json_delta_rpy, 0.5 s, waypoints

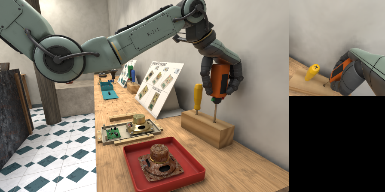R 768 196 190, 2 2 -100, 98 21 2, 36, tips 16 28 148, 27 81 150, 6 85 151, -16 76 146. Base. Camera 514 -307 310, 1 97 -26, 100 -2 -4

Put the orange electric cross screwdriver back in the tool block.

{"arm": {"position": {"x": -1.7, "y": -0.1, "z": -43.5}, "rotation": {"roll": -0.3, "pitch": -0.2, "yaw": 2.6}, "grip": 0.18, "thumb": {"thumb_x": 3.9, "thumb_y": 36.7, "thumb_z": -12.7}, "index": {"index_x": -0.9, "index_y": -24.0, "index_z": -8.5}, "middle": {"middle_x": 0.3, "middle_y": -16.4, "middle_z": -6.0}}, "base": {"forward": 0.1, "left": 0.0, "turn_left": 0.0}}
